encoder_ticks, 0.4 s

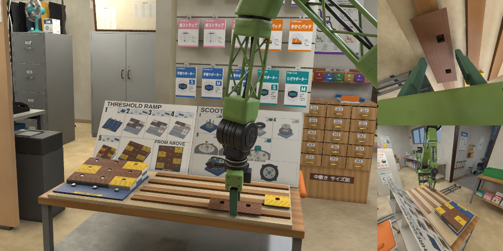R joints -11 41 133 -80 12 62, 652 62 29, 10 -19 -98, 47 -86 21, 66. Torso joints 586. Base. Camera 48 969 478, 65 -74 -19, -75 -67 3
1926,2512,3566,1136,2182,2749,66,586,0,0,2048

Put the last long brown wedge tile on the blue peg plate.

1927,2512,3566,1134,2182,2750,26,586,0,0,2048
